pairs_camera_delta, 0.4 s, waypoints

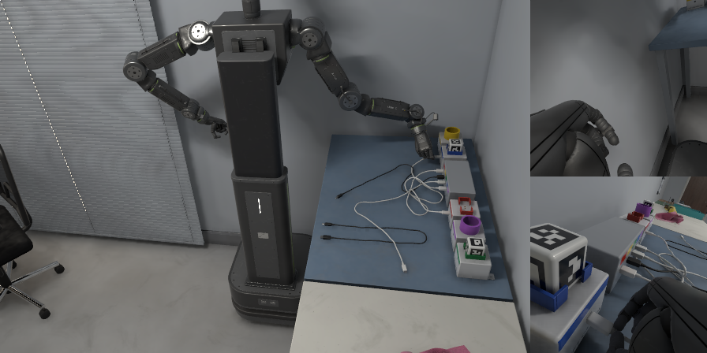R 694 -76 1936, 50 75 43, -20 58 -79, 0, tips 13 31 90, 16 45 92, 6 37 54, -8 35 48, -18 34 43. L -193 -182 2146, 31 90 32, -76 43 -48, 13, tips 14 -21 90, 15 -58 91, 6 -37 62, -8 -33 55, -18 -33 50. Base. Camera 1152, -9 -81 -58

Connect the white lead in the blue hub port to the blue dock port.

R: position x=+10 y=-1 z=-2 rotation rx=+0.0 ry=-0.1 rz=-0.3 grip=+1 thumb thumb_x=+3 thumb_y=+14 thumb_z=-8 index index_x=+3 index_y=-15 index_z=-10 middle middle_x=+0 middle_y=+1 middle_z=-1 ring ring_x=-1 ring_y=+1 ring_z=-1 little little_x=+0 little_y=+0 little_z=+0 | L: position x=+0 y=+0 z=+0 rotation rx=+0.1 ry=-0.1 rz=+0.1 grip=+1 thumb thumb_x=+0 thumb_y=+0 thumb_z=+0 index index_x=+0 index_y=+0 index_z=+0 middle middle_x=+0 middle_y=+0 middle_z=+0 ring ring_x=+0 ring_y=+0 ring_z=+0 little little_x=+1 little_y=+0 little_z=-1 | base forward=+0 left=+0 turn_left=+0.0
